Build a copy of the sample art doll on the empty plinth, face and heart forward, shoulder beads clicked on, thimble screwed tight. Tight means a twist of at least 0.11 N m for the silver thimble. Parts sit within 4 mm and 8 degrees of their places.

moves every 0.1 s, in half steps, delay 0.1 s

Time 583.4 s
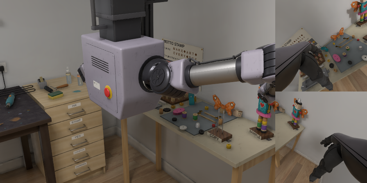C522 R630641507500600500583500555096t515488623i526605624m505606625r484606622l460602603e576558425 L517639670500600500417500445096t515512623i526395624m505394625r484394622l460398603e425630641

hold
R500496500 L500496500
R500486500e500486500 L500486500e500486500
R500472500e500472500 L500472500e500472500
R500458500e500460500 L500458500e500460500
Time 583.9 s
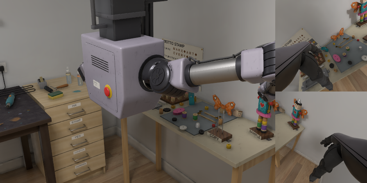C522 R630639507500600500583500555096t515488623i526605624m505606625r484606622l460602603e576558425 L517637669500600500417500445096t515512623i526395624m505394625r484394622l460398603e425629641

R500450500e497456498 L500450500e501454503
R500448500e497454498 L500448500e502452504
R500454500e500456500 L500456500e502456501
R500460500e502458501 L500460500e500458500
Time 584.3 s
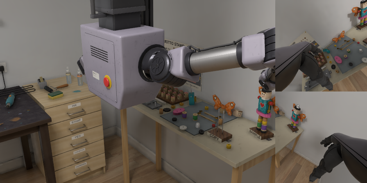C522 R630629507500600500583500555096t515488623i526605624m505606625r484606622l460602603e575549425 L517627670500600500417500445096t515512623i526395624m505394625r484394622l460398603e426620642

R500460500e500458500 L500458500e500458500
R500458500e500458500 L500458500e500458500
R500456500e500456500 L500458500e500458500
R500458500e500458500 L500458500e500458500
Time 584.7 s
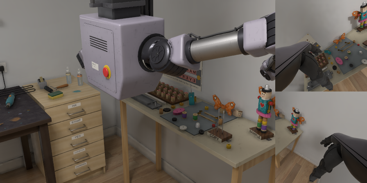C522 R630620507500600500583500555096t515488623i526605624m505606625r484606622l460602603e575540425 L517618669500600500417500445096t515512623i526395624m505394625r484394622l460398603e426611642

R500460500e500460500 L500458500e500460500
R500460500e500460500 L500458500e500460500
R500458500e500458500 L500460500e500458500
R500460500e500460500 L500462500e499460497
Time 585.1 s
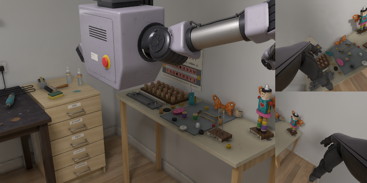C522 R630611507500600500583500555096t515488623i526605624m505606625r484606622l460602603e575531425 L517609670500600500417500445096t515512623i526395624m505394625r484394622l460398603e426602642

R500468500e503462502 L500468500e498464496
R500480500e505472503 L500480500e499474495
L500492500
hold
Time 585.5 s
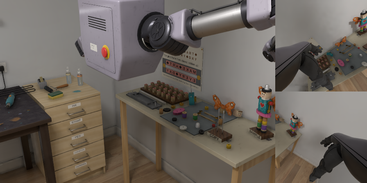C522 R630605507500600500583500556096t515488623i526605624m505606625r484606622l460602603e576523425 L517604670500600500417500445096t515512623i526395624m505394625r484394622l460398603e425595641

hold
hold
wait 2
Rm500487500r500495501
Rm500461491r502472499l503485506
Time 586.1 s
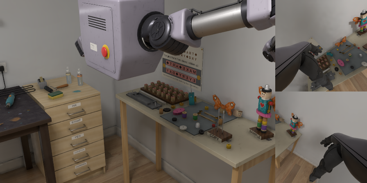C522 R630606507500600500583500555096t515488623i526605624m505606625r484606622l460602603e576523425 L517604670500600500417500445096t515512623i526395624m505394625r484394622l460398603e425595641

Rm500444468r505441477l510455501
Ri500499500m500455454r504443451l512438476
Rm500478461r502468452l508455453
Rr500493469
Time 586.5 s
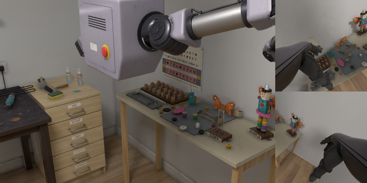C522 R630606507500600500583500555074t515488623i526605625m505549595r489547598l470555603e576523425 L517604670500600500417500445096t515512623i526395624m505394625r484394622l460398603e425595641

Ri500501500
Rm500500498r500500495l500500495
Rl500501496 L497510501501498503500
L488534505501494505500
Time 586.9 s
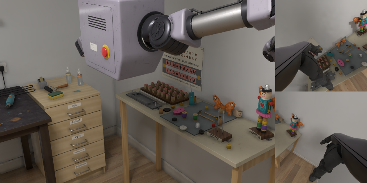C522 R630606507500600500583500555072t515488623i526605624m505543575r489540567l473537563e576523425 L517604670500600500417500445096t515512623i526395624m505394625r484394622l460398603e425595641

L476562505502488508500
L463584504505484512500
L456596500505482515500
L446600496506482517500
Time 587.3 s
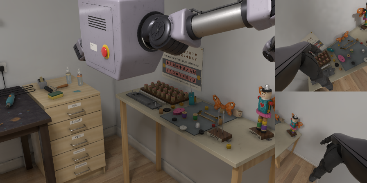C522 R630606507500600500583500555072t515488623i526605625m505544574r489540566l473538559e576523425 L512615671494600502421496438096t515512623i526395624m505394625r484394622l460398603e423600636

L438598491507482520500
L434590486507482520500
L428586481507482520500
L424580479507484523500
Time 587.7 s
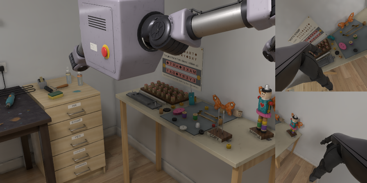C522 R630605507500600500583500555072t515488623i526605625m505544574r489540566l473538559e576523425 L499635669481598504431490428096t515512623i526395624m505394625r484394622l460398603e418610624

L420576474507484523500
L419570468507484523500
L412564464508486526500
L410556459508486526500
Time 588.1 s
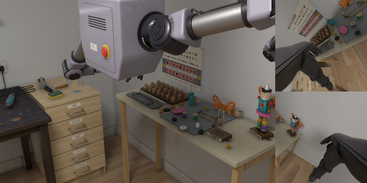C522 R630606507500600500583500555072t515488623i526605625m505544574r489540566l473538559e576523425 L482651664465594506442484420096t515512623i526395624m505394625r484394622l460398603e410616610

L410548456508488526500
L406544454509488528500
L405538449509488528500
L404530446509490528500
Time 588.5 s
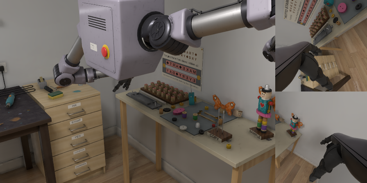C522 R630606507500600500583500555072t515488623i526605625m505544574r489540566l473538559e576523425 L462661655448585508454480414096t515512623i526395624m505394625r484394622l460398603e403618595

L404522446510492531500
L408514443510492531500
L407508438510492531500
L407500438508494530500
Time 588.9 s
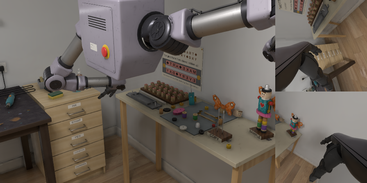C522 R630605507500600500583500555072t515488623i526605625m505544574r489540566l473538559e576523425 L439666642429570509465477409096t515512623i526395624m505394625r484394622l460398603e394615574

L408494436508494533500
L412486437507496535500
L423482441507498532500
L438482452506498525500
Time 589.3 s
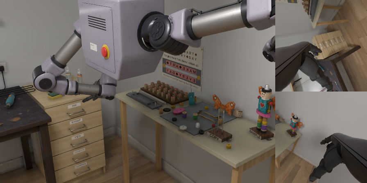C522 R630605507500600500583500555072t515488623i526605625m505544574r489540566l473538559e576523425 L420663629415551511474476407096t515512623i526395624m505394625r484394622l460398603e388608560

L459486467504498516500
L481494484
hold
hold
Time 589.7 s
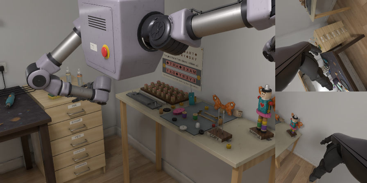C522 R630606507500600500583500555072t515488623i526605625m505544574r489540566l473538559e576523425 L412660623410542511477476406096t515512623i526395624m505394625r484394622l460398603e387604555

hold
R500502500
R499504497
R500506496503502499500
R499510495504504500500
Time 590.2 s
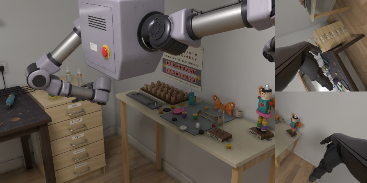C522 R630606506500600500583500555072t515488623i526605625m505544574r489540566l473538559e576525424 L412660623410542511477476406096t515512623i526395624m505394625r484394622l460398603e387605555

R498516492506504501500
R497522489507504500500
R495526488507506500500
R494530487510508499500
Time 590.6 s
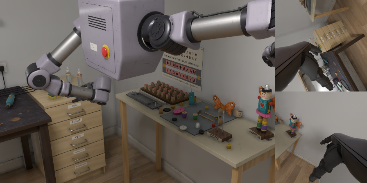C522 R629609505500600504585498553072t515488623i526605625m505544574r489540566l473538559e575531420 L412660623410542511477476406096t515512623i526395624m505394625r484394622l460398603e387605555

R493532484512510500500
R491536483512512500500
R490538485512514500500
R487542483514516499500
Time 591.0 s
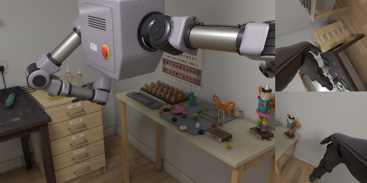C522 R628617502501599513589493545072t515488623i526605625m505544574r489540566l473538559e569551412 L413660623410542511477476406096t515512623i526395624m505394625r484394622l460398603e387605555

R484544484514518499500
R481548484514520499500
R480548483514522499500e437610488
R475548483516524500500e424626495
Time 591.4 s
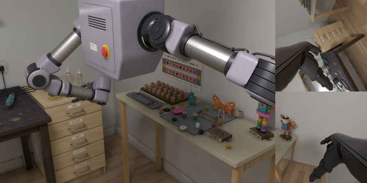C522 R624626499504597523594489532072t515488623i526605625m505544574r489540566l473538559e558573408 L413660623410542511477476406096t515512623i526395624m505394625r484394622l460398603e387605555

R470548487515526502500e418620505
R470548484513528501500e415610515
R468546488513528501500e411604524 L500500500
R463546488512530503500
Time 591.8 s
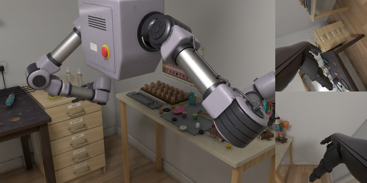C522 R619635497508595531598487515072t515488623i526605625m505544574r489540566l473538559e545591409 L413660623410542511477476406096t515512623i526395624m505394625r484394622l460398603e387605555

R460546488511530504500
R459542490510530506500
R457540491510532506500
R456536492509532505500
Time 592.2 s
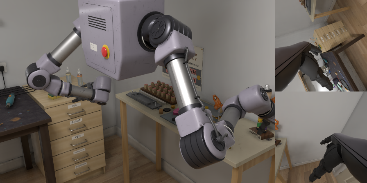C522 R612644494513592537599490492072t515488623i526605625m505544574r489540566l473538559e526610417 L412660623410542511477476406096t515512623i526395624m505394625r484394622l460398603e387605555

R456536492508532507500
R455532494507530509500
R456528495507528509500
R457524498504526509500
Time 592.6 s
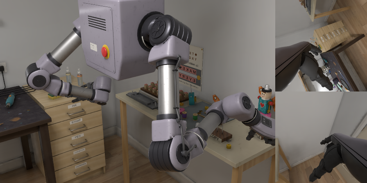C522 R602651493517590539595495469072t515488623i526605625m505544574r489540566l473538559e507622431 L412660623410542511477476406096t515512623i526395624m505394625r484394622l460398603e387605555

R460522497504524509500
R462520501502522508500
R466516499502518508500
R471512502503516506500
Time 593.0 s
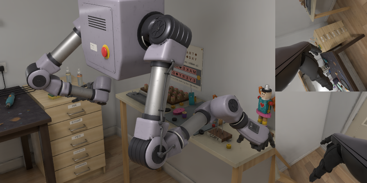C522 R594656493519590539588502453072t515488623i526605625m505544574r489540566l473538559e493627444 L412660623410542511477476406096t515512623i526395624m505394625r484394622l460398603e387605555

R475510499501514505500
R481508500501512505500
R488506500500508504500
R493502500
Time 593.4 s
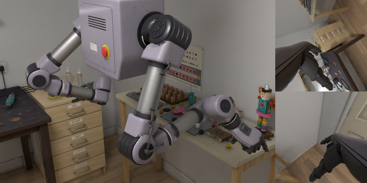C522 R588658493519591538583507444072t515488623i526605625m505544574r489540566l473538559e486628452 L412660623410542511477476406096t515512623i526395624m505394625r484394622l460398603e387605555

hold
hold
hold
hold
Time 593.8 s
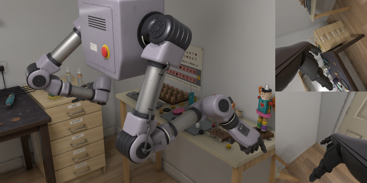C522 R587658493518591538582507443072t515488623i526605625m505544574r489540566l473538559e485629454 L412660623410542511477476406096t515512623i526395624m505394625r484394622l460398603e387605555

B501503500
B503509500
B505516500
B507523500
